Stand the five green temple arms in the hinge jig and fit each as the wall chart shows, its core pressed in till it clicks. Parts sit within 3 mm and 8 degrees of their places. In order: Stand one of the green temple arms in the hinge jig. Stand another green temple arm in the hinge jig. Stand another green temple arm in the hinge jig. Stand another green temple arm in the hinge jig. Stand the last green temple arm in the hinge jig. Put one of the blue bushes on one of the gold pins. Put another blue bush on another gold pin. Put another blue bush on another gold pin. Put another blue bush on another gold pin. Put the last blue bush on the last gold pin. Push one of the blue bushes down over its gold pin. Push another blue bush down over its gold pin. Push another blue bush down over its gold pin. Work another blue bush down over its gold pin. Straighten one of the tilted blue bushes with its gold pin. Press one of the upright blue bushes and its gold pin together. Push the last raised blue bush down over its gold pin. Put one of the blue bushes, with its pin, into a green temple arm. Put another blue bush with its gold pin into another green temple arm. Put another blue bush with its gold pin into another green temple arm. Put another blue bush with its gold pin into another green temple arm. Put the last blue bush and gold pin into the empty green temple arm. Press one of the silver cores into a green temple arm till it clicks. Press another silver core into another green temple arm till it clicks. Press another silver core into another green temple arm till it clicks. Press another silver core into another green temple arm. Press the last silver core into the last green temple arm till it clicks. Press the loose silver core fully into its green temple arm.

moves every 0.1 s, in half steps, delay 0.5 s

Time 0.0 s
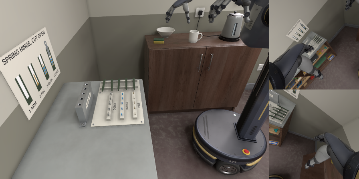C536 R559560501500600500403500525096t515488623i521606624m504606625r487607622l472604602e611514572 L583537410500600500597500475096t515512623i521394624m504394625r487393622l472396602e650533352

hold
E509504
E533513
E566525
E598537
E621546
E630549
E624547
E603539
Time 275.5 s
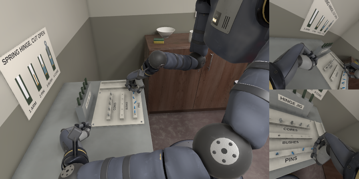C536 R495621415497600499415498553000t517539602i520551604m507545563r490543556l478542551e576599452 L455608349530534589595500468000t514461623i521452625m504451625r488449622l472447610e537567296

hold
R506538500
hold
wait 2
R506538498 Li501497500
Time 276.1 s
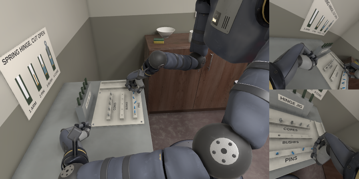C536 R495621415497600499415498553000t517540602i520552603m507545563r490543556l478542551e577599452 L455608349530534589595500468000t514461623i521452625m504451625r488449622l472447610e537567296

hold
hold
hold
hold
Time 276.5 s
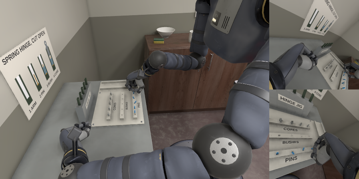C536 R495621415497600499415498553000t517540602i520552603m507545563r490543556l478542551e577599452 L455608349530534589595500468000t514461623i521452625m504451625r488449622l472447610e537567296

hold
hold
hold
hold
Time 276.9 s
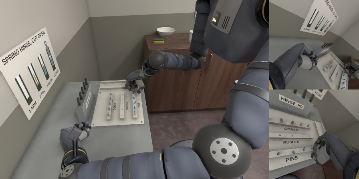C536 R496621414497600499415498553000t517540602i520552603m507545563r490543556l478542551e577599451 L455608349530534589595500468000t514461623i522452625m504451625r488449622l472447610e537567296

R502538506 Li500498500
hold
hold
hold
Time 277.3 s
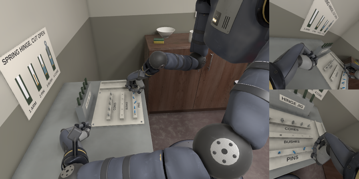C536 R496621414497600499415498553000t517540602i520552603m507545563r490543556l478542551e577599451 L455608349530534589595500468000t514461623i522452625m504451625r488449622l472447610e537567296

R500538508
hold
R502538506
hold
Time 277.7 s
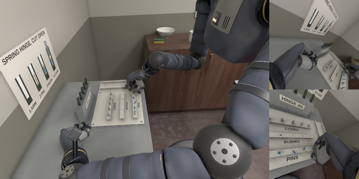C536 R496621414497600498415498553000t517540602i520552603m507545563r490543556l478542551e577599451 L455608349530534589595500468000t514461623i522452625m504451625r488449622l472447610e537567296

hold
hold
hold
R504540504
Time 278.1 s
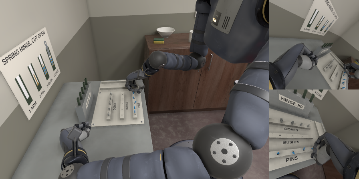C536 R495621414497600499415498553000t517540602i520552603m507545563r490543556l478542551e577599452 L455608349530534589595500468000t514461623i522452625m504451625r488449622l472447610e537567296

hold
R504542504
R504542502
hold
